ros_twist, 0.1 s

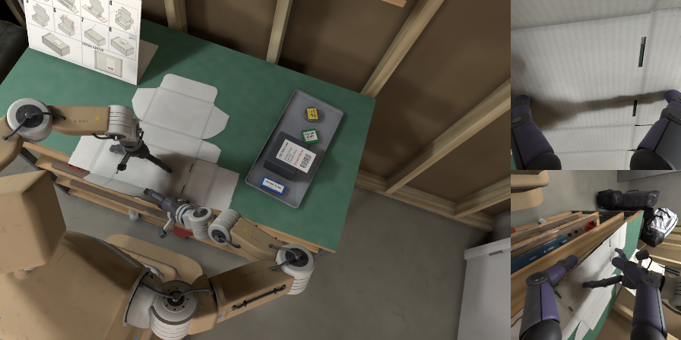R 299 -70 74, 20 78 -60, 15 58 80, 52, tips 0 -36 146, 0 33 146. L 423 45 -4, 0 -1 -100, 1 100 -1, 126, tips 0 102 126, 0 -102 128. Base. Camera 39 -371 1230, 37 3 -93, 32 -94 9

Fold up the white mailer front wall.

right_twist: {linear: {x: 0.118, y: 0.004, z: 0.055}, angular: {x: 0.00, y: 0.00, z: 0.00}}
right_gripper: {position: 0.038}
right_thumb: {thumb_x: 0.000, thumb_y: 0.000, thumb_z: 0.000}
right_index: {index_x: 0.000, index_y: 0.000, index_z: 0.000}
left_twist: {linear: {x: 0.000, y: 0.000, z: 0.000}, angular: {x: 0.00, y: 0.00, z: 0.00}}
left_gripper: {position: 0.126}
left_thumb: {thumb_x: 0.000, thumb_y: 0.000, thumb_z: 0.000}
left_index: {index_x: 0.000, index_y: 0.000, index_z: 0.000}
cmd_vel: {linear: {x: 0.000, y: 0.000}, angular: {z: 0.00}}
